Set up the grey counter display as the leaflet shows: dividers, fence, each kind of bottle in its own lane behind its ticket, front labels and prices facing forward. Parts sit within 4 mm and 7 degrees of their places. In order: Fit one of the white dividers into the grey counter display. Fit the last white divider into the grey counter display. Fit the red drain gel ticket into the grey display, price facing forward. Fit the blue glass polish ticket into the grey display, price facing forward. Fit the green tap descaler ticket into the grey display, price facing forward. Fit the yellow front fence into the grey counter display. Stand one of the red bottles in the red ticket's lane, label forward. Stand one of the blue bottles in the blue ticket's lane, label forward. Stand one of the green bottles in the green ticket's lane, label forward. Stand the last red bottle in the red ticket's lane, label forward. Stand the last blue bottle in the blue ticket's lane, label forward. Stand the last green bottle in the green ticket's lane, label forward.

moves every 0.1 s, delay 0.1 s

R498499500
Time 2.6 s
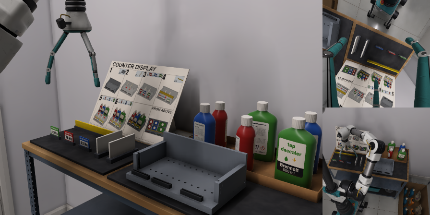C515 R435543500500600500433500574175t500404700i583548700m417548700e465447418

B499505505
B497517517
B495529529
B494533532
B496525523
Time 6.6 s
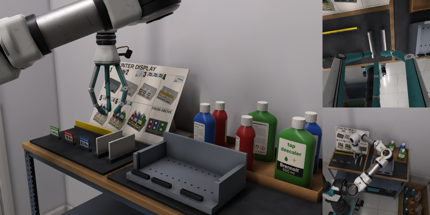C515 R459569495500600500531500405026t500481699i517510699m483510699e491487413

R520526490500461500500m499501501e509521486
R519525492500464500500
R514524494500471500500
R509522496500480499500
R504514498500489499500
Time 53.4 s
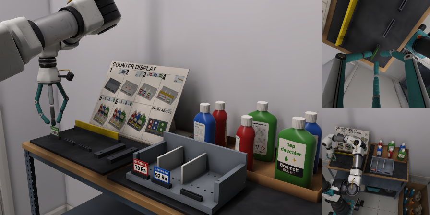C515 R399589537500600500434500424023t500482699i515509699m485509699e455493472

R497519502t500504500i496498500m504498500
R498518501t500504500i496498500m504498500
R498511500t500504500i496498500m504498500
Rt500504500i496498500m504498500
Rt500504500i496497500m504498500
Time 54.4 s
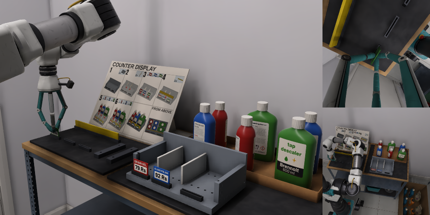C515 R398595537500600500434500424003t500489700i506503700m495503700e455497473

Rt500512495i487492493m513493493
Rt500513496i485491493m515491493
hold
R499498500
R499492500
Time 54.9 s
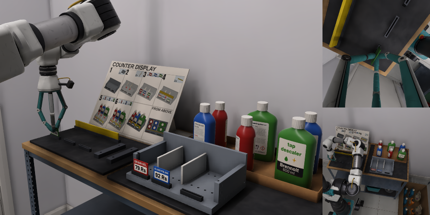C515 R398595537500600500434500424000t500492699i504503699m496503699e455497473

R499483499
R502471496
R507463492
R517464483
R527472473
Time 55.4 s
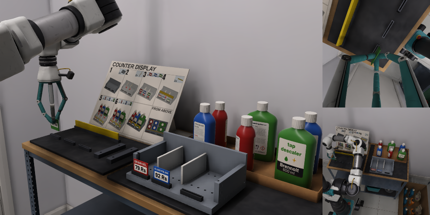C515 R401584535500600500434500424000t500492699i504503699m496503699e458490469

R538483461
R546489454
R550493449
R551494448e542495443
R550495448e539497440
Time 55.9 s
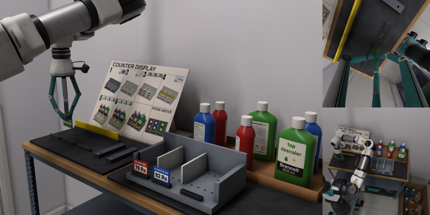C515 R421578515500600501434501424000t500492699i504503699m496503699e476486447

R550495449e534499439
R550494449t500512495e531501435
R550494449
R550495449
R550494449t500511496i486491493
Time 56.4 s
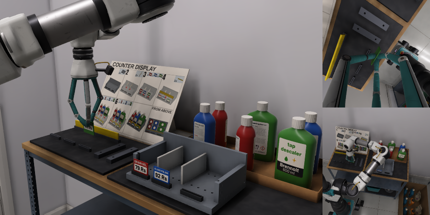C515 R444576491500600501434500424000t500492698i504503699m496503699e490486416

R551494449
R550494449e509514427
R550495449e504515426
R550495449e499517428
R550496449
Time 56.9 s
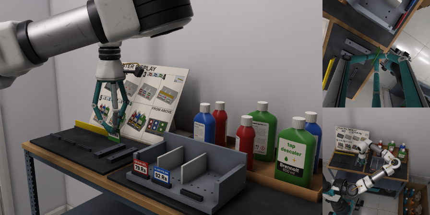C515 R467574467500600501434500424000t500492698i504503699m496503699e494493383

R551497449
R551499449
R551500449
R550500449
R550501449
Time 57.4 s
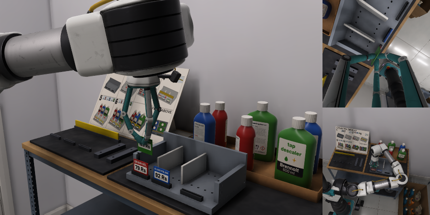C515 R491574444499600501434500424000t500492698i504503699m496503699e488505355

R549502449
R548503451
R541509457
R534516466
R521522478
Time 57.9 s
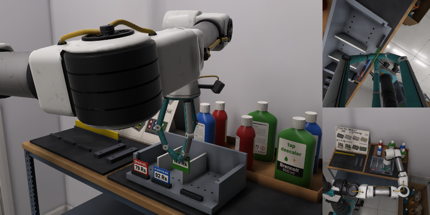C515 R511578423499600500434500424000t500492698i504503699m496503699e480515340

R511524488
R503517496
hold
hold
hold
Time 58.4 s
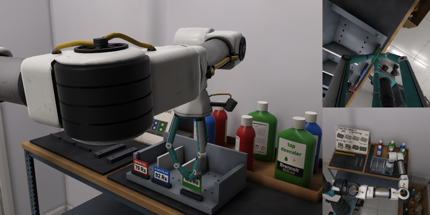C515 R514585420500600500434500424000t500492698i504503699m496503699e479517338

hold
R499499500
R499500500499500500500
R500502501496500501500
R500504502495501501500
R499505502
R498505500
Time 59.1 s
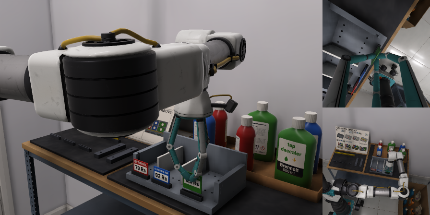C515 R514586420499600495434496425000t500492698i504503699m496503699e481516341

R498505499
R499505500
R499505501
R499505500
R498505500
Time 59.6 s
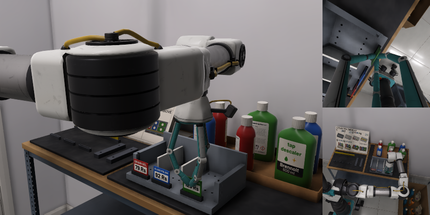C515 R514589420499600495434496425000t500492698i504503699m496503699e481516341

R498504500
hold
hold
Rt500497499i503502499m496501499
Rm496501500
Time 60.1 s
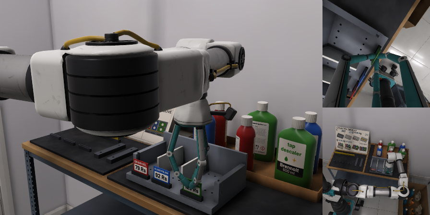C515 R514590420499600495434496425000t500492698i504503699m496503699e481516341

Rt500497499i503502499m495502500
Rt500496500i505502500m494502501
Rt500494501i505503501m494503501
Rt500494502i506503502m495503501
Rt500495501i506503501m495503500
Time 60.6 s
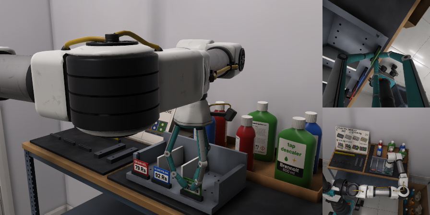C515 R514591420499600495434496425018t500484699i512508699m487507699e481516341

Rt500497501i505502501
Rm497502500
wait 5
R498498500
hold
hold
R498486500t500498500i502501500m499501500
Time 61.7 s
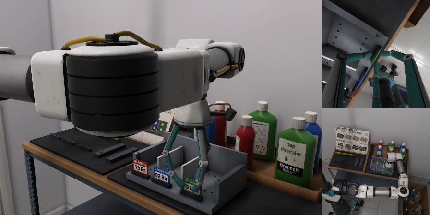C515 R514591420499600495434496425026t500480700i517510700m483510699e481516341

R498473501
R495459505
R491454512500500501500
R484461524
R476474536499500502500
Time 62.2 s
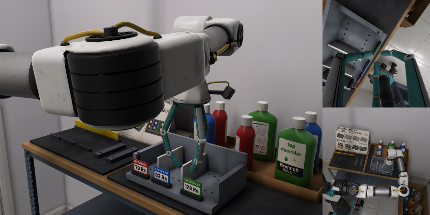C515 R512575424498600496434496425030t500479700i518511700m482511699e483513344

R467488549498499502500e518479539
R461498558e520477547
R458503563498500502500
R457505564498500502500
R457505565498500502500
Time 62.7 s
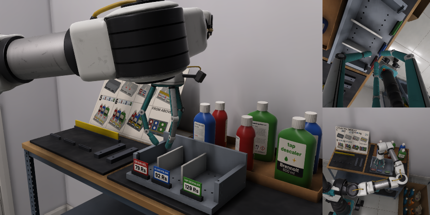C515 R496574449496600492435491425030t500479700i518511700m482511699e492503366

R457505565499500502500
R457505564499500502500e507488567
R456505564499500502500e503491570
R457504564499500502500e499492572
R457505564499500502500e494496572
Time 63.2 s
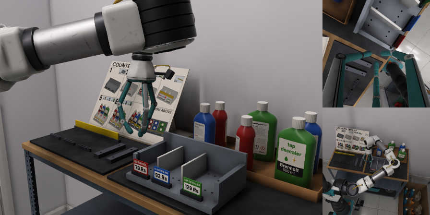C515 R477577479493599489435487425030t500479700i518511700m482511699e496498399

R458505564499500502500e490500569
R457504564499500502500e485502570
R456505564499500502500e481506568
R457505565499501502500e476507567
R457506564499500502500e471508566
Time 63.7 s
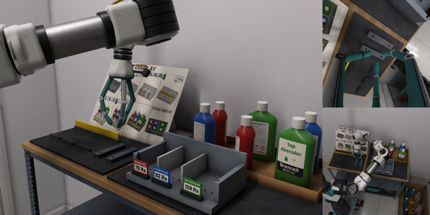C515 R459579508489598486435482426030t500479700i518511700m482511699e488498432

R457505564499500502500
R457505564499500502500
R458505563499500502500
R462508556
R468511546500500501500
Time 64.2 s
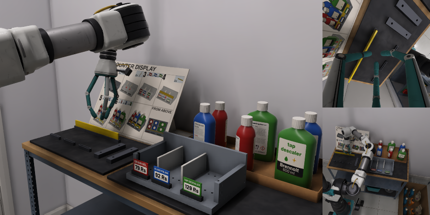C515 R441582536486597483436478426030t500479700i518511700m482511699e470503462

R479517530
R488522516
R495517506
hold
hold
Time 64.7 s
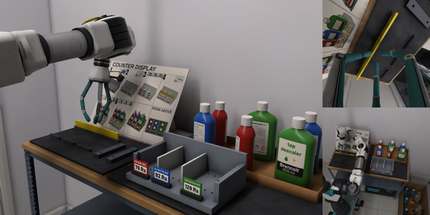C515 R435590545485597483436477426030t500479700i518511700m482511699e463509470

R499499500500500500500
R499499500
hold
hold
hold
R499506500t500505500i495497500m504498500
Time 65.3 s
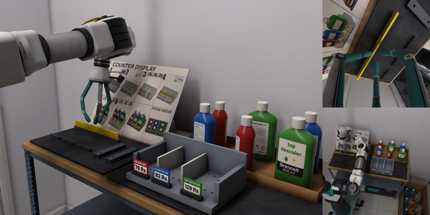C515 R435590545485597483436477426030t500479700i518511700m482511699e463509470

R499514501
R499518501t500505500i495497500m504498500
R498516501t500505500i495497500m504498500
R498509500t500505500i495497500m503498500
Rt500505500i495497500m503497500
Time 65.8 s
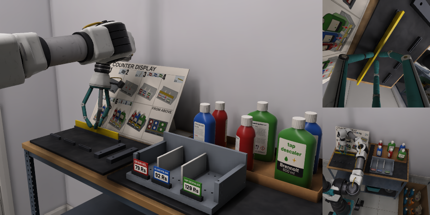C515 R435596545485597483436477426013t500487700i510506700m488508699e463513471

R499500499t500505500i495497499m503497500
Rt500500499i495497500m504498501
Rt500499499i495496499m504498500
Ri495496500m505497500
Ri496497499m505497499
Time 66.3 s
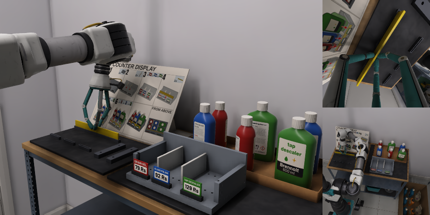C515 R435596545485597483436477426006t500487699i505504700m493504700e463513470

Rt500499500m505497500
Rt500504498i493495496m506496497
Rt500513495i482490491m516491492
Rt500521492i473485485m525486486
Rt500522492i472484485m526485486
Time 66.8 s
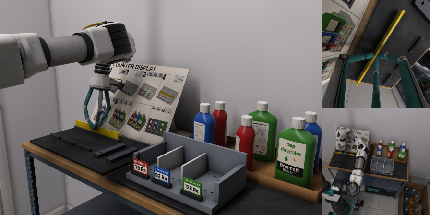C515 R435596545485597483436477426001t500488698i504502699m496502699e463513470

Ri472484485
hold
hold
R499491500
R499482499
R501468495
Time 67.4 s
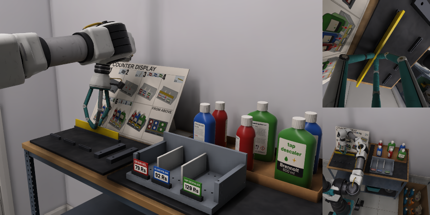C515 R435594545485597483436477426000t500489698i503502699m496502699e463512470

R505461489
R514463476
R523472463e531479466
R532481450
R537486442
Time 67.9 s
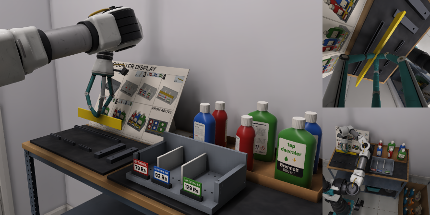C515 R443580533485598483436478426000t500489698i503502699m496502699e473502458

R540489438
R540490437
R540490437
R539490438
R540489438e523496435
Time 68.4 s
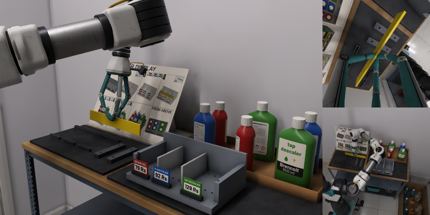C515 R461576505485598484436478426000t500489698i503502699m496502699e490499429

R539489438e518496437
R540490437e514497434
R540489438
R540490437
R540490438
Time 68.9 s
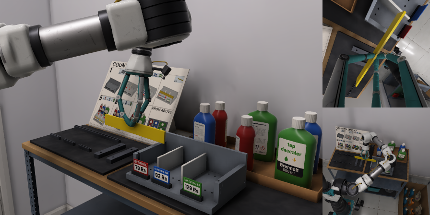C515 R479572476485598484436478426000t500489698i503502699m496502699e496498399

R540490438
R539489438
R538489439
R536491442e491508450
R531500451
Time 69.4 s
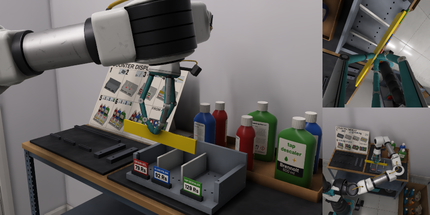C515 R497568448485598484436478426000t500489698i503502699m496502699e494502372

R524511461
R515521476
R508524487
R502517495
hold
